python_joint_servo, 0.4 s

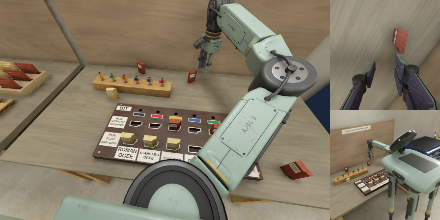R joints 45 109 -88 66 -74 100 -97, 831 -104 107, 0 -1 -100, 86 51 0, 33. Torso joints 608. Base. Head 9 52. Camera 231 12 471, 61 9 -78, 15 -99 0
arm.servo_j([0.778, 1.899, -1.529, 1.160, -1.290, 1.738, -1.698])
arm.gripper.move(0.033)
torso.move(0.608)
base.move(0.000, 0.000, 0.000)
head.move(0.150, 0.900)

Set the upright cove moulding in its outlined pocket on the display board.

base.move(0.001, 0.034, 0.000)
